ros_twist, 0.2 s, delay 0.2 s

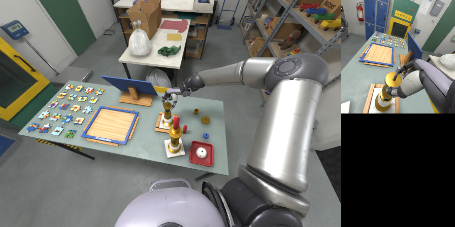R 494 -25 197, -37 34 -86, 67 74 1, 26, tips 13 12 105, 12 63 105, 6 38 53, -9 36 47. Base. Head -5 57. Camera 122 -8 680, 55 -5 -84, -9 -100 0

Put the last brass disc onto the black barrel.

twist: {linear: {x: 0.000, y: 0.000, z: 0.000}, angular: {x: -0.02, y: 0.00, z: 0.02}}
gripper: {position: 0.011}
thumb: {thumb_x: -0.001, thumb_y: -0.010, thumb_z: 0.000}
index: {index_x: 0.001, index_y: 0.013, index_z: 0.003}
middle: {middle_x: 0.000, middle_y: 0.000, middle_z: 0.000}
ring: {ring_x: 0.000, ring_y: 0.000, ring_z: 0.000}
cmd_vel: {linear: {x: 0.000, y: 0.000}, angular: {z: 0.00}}
head: {pan: 0.00, tilt: 0.00}
